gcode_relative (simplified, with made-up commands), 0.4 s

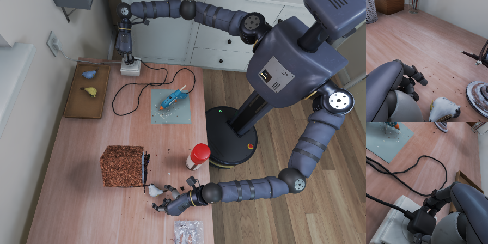R 523 -560 85, 1 -1 -100, 58 82 0, 31, tips 16 23 124, 24 69 125, 6 69 125, -10 42 56, -22 42 51. L 763 113 57, 24 -67 -70, -94 -34 0, 47, tips 15 -5 125, 15 -89 125, 6 -44 74, -10 -40 66, -21 -39 59. Camera 814 147 908, -34 -27 -90, -80 58 13

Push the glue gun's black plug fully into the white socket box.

T1 G91 G1 X-0.1 Y0.2 Z-17.0 A0.0 B0.0 C0.0 S16.5
